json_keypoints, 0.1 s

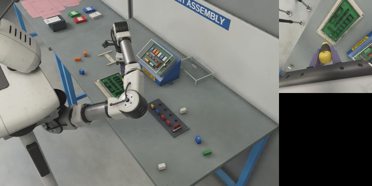R 626 78 215, 0 0 -100, 63 78 0, 31. Base. Camera 111 -853 1044, 40 62 -68, 83 -55 -1
{"arm": {"points": [626.1, 78.6, 334.9, 609.8, 58.2, 215.0, 642.0, 98.1, 214.8]}, "base": [0.0, 0.0, 0.000]}

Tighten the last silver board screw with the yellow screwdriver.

{"arm": {"points": [646.9, 88.7, 343.9, 641.9, 67.9, 224.0, 652.0, 108.4, 223.8]}, "base": [-0.1, 0.0, 0.000]}
